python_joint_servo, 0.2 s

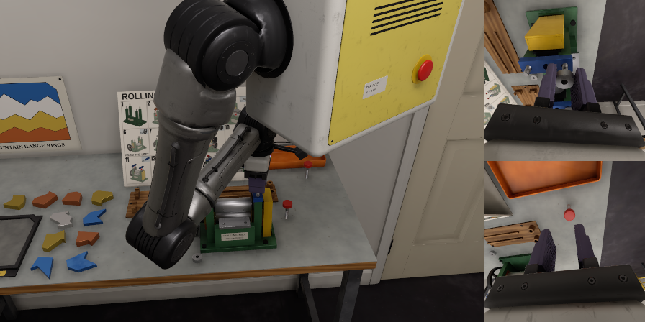R joints 63 59 -106 114 58 -61 -83, 369 -300 188, 0 0 -100, -52 -86 0, 30. L joints 10 17 -68 124 16 -111 118, 208 19 198, 0 0 -100, -69 72 0, 23. Torso joints 703. Base. Camera -422 521 830, 66 -48 -57, -59 -81 -1
right.servo_j([1.091, 1.031, -1.856, 1.985, 1.005, -1.071, -1.457])
right.gripper.move(0.030)
left.servo_j([0.167, 0.305, -1.182, 2.172, 0.287, -1.937, 2.057])
left.gripper.move(0.023)
torso.move(0.703)
base.move(0.000, 0.000, 0.000)

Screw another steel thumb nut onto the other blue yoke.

left.servo_j([0.162, 0.309, -1.186, 2.156, 0.280, -1.916, 2.053])
left.gripper.move(0.000)
